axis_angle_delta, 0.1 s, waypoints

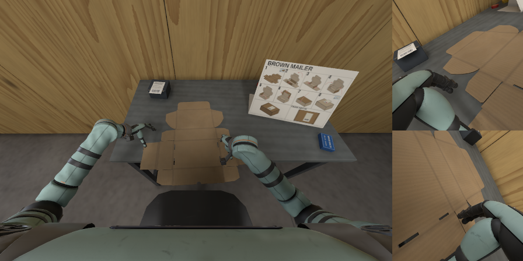R 375 -145 852, -1 -15 -99, 95 31 -6, 81, tips 13 -11 103, 18 89 104, 4 89 105. L 432 233 863, -13 -38 -92, -97 24 4, 81, tips 13 11 103, 18 -89 104, 3 -90 105. Base. Head 0 53. Camera 98 1 1425, 55 0 -83, 0 -100 0

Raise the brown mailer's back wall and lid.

right position: -1.0 1.3 0.5; rotation: -0.01 0.02 1.00 3.0; thumb: 0.0 0.0 0.0; index: 0.0 0.0 0.0; middle: 0.0 0.0 0.0
left position: 0.7 0.6 0.7; rotation: -0.93 -0.06 -0.36 7.0; thumb: 0.0 0.0 0.0; index: 0.0 0.0 0.0; middle: 0.0 0.0 0.0
base: 0.0 0.0 0.0
head: -0.1 0.2
